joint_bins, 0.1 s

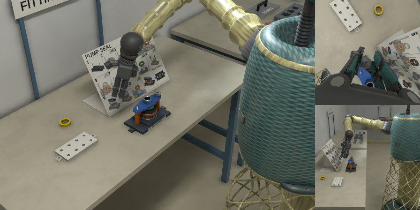R joints 124 74 50 131 77 74 -116, 595 -379 188, 26 -8 -96, -13 -99 4, 29. Torso joints 730. Base. Camera 590 1016 1112, -9 -81 -58, -99 11 0

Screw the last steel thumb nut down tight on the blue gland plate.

129 132 126 131 130 126 107 44 128 128 128 128
